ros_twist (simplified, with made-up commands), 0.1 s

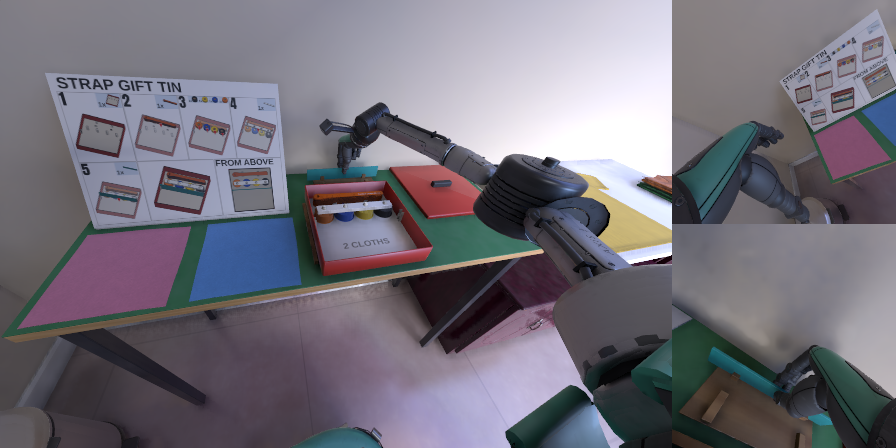R 763 -323 40, 6 -1 -100, 99 -15 6, 0, tips 15 38 124, 25 52 126, 6 53 125, -10 40 62, -21 40 56. L 462 330 349, 0 0 -100, -100 0 0, 96, tips 15 12 123, 21 -106 124, 4 -106 125, -13 -107 122, -28 -104 102. Base. Head -22 30. Camera 190 -34 397, 65 -33 -69, -37 -93 9

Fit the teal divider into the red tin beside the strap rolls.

right_twist: {linear: {x: 0.000, y: 0.000, z: 0.000}, angular: {x: 0.00, y: 0.00, z: 0.00}}
right_gripper: {position: 0.000}
right_thumb: {thumb_x: 0.000, thumb_y: 0.000, thumb_z: 0.000}
right_index: {index_x: 0.000, index_y: 0.000, index_z: 0.000}
right_middle: {middle_x: 0.000, middle_y: 0.000, middle_z: 0.000}
right_ring: {ring_x: 0.000, ring_y: -0.001, ring_z: -0.017}
right_little: {little_x: 0.000, little_y: 0.000, little_z: 0.000}
left_twist: {linear: {x: 0.000, y: 0.000, z: 0.000}, angular: {x: 0.00, y: 0.00, z: 0.00}}
left_gripper: {position: 0.096}
left_thumb: {thumb_x: 0.000, thumb_y: 0.000, thumb_z: 0.000}
left_index: {index_x: 0.000, index_y: 0.000, index_z: 0.000}
left_middle: {middle_x: 0.000, middle_y: 0.000, middle_z: 0.000}
left_ring: {ring_x: 0.000, ring_y: 0.000, ring_z: 0.000}
left_little: {little_x: 0.000, little_y: 0.000, little_z: 0.000}
cmd_vel: {linear: {x: 0.000, y: 0.000}, angular: {z: 0.00}}
head: {pan: 0.00, tilt: 0.00}
